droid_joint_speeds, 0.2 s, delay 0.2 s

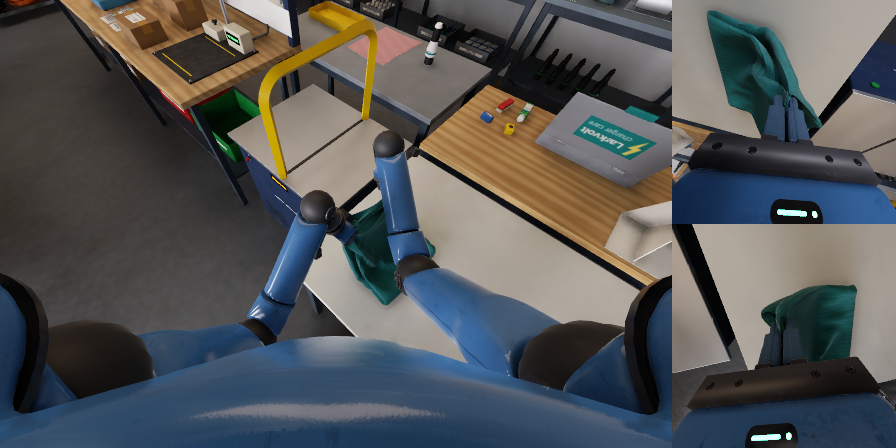R joints -10 28 86 -16 -114 -133, 589 -183 179, 4 -24 -97, -70 -70 15, 7. L joints -28 7 116 14 -105 -9, 437 -36 178, 14 -34 -93, 70 70 -15, 7. Torso joints 736. Base. Head 0 60. Camera 97 0 845, 50 0 -87, 0 -100 0

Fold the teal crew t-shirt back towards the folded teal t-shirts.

[0.05, -0.20, 0.47, 0.10, 0.17, 0.02, 0.98, -0.21, -0.06, 0.22, -0.40, 0.06, -0.03, 0.95, 0.000, 0.000, 0.000, 0.00, 0.00, 0.00]
